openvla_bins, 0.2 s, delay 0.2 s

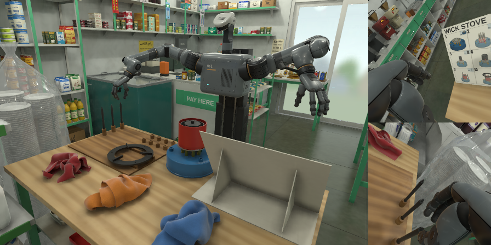R -400 -161 1498, -2 94 34, -86 16 -49, 26, tips 17 25 124, 25 68 125, 6 68 125, -13 40 67. L 484 -57 935, -2 94 33, -18 -33 93, 96, tips 17 13 122, 29 -106 123, 6 -107 125, -18 -107 121. Camera 579, 2 -94 -33

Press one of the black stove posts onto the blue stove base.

128 128 128 128 128 128 70 128 128 128 128 128 128 128 128 128 128 128 128 128 128 128 128 128 128 255 128 128 128 128 128 128 128 128 128 128 128 128
